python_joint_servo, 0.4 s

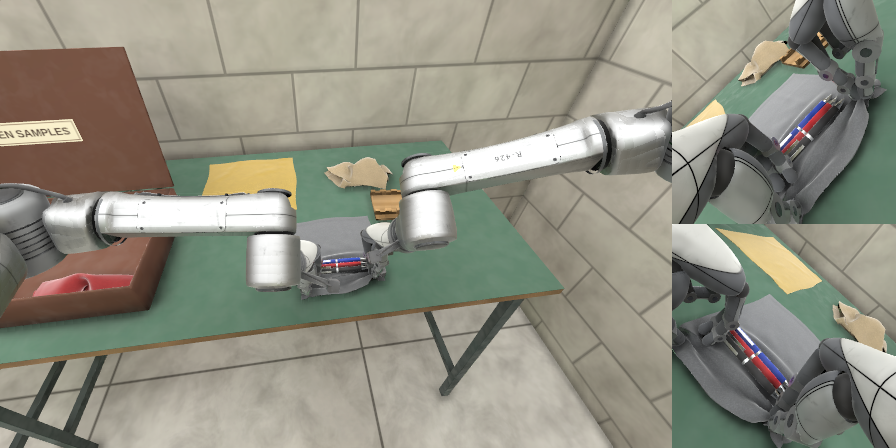R joints 85 62 -94 120 -126 55 -104, 523 -140 853, -9 0 -100, 96 28 -8, 0, tips 17 43 135, 21 53 135, 6 50 135, -11 46 60. L joints 73 39 -76 117 -140 79 -99, 516 1 837, 2 1 -100, -96 28 -2, 17, tips 16 -33 134, 26 -66 135, 7 -67 135, -11 -43 71. Torso joints 667. Base. Camera 134 -10 1371, 72 -9 -69, -12 -99 0
right.servo_j([1.478, 1.074, -1.633, 2.095, -2.196, 0.958, -1.821])
right.gripper.move(0.000)
right.move_thumb(0.017, 0.043, 0.135)
right.move_index(0.021, 0.053, 0.135)
right.move_middle(0.006, 0.050, 0.135)
right.move_ring(-0.011, 0.046, 0.060)
left.servo_j([1.272, 0.676, -1.331, 2.044, -2.438, 1.381, -1.728])
left.gripper.move(0.017)
left.move_thumb(0.016, -0.033, 0.134)
left.move_index(0.026, -0.066, 0.135)
left.move_middle(0.007, -0.067, 0.135)
left.move_ring(-0.011, -0.043, 0.071)
torso.move(0.667)
base.move(0.000, 0.000, 0.000)

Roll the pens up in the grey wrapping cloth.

right.servo_j([1.478, 1.074, -1.633, 2.094, -2.195, 0.958, -1.822])
right.move_thumb(0.021, 0.074, 0.121)
right.move_index(0.021, 0.039, 0.128)
right.move_middle(0.005, 0.037, 0.126)
left.servo_j([1.270, 0.674, -1.332, 2.036, -2.443, 1.376, -1.730])
left.gripper.move(0.005)
left.move_thumb(0.017, -0.039, 0.134)
left.move_index(0.025, -0.059, 0.135)
left.move_middle(0.007, -0.060, 0.135)
left.move_ring(-0.011, -0.043, 0.070)
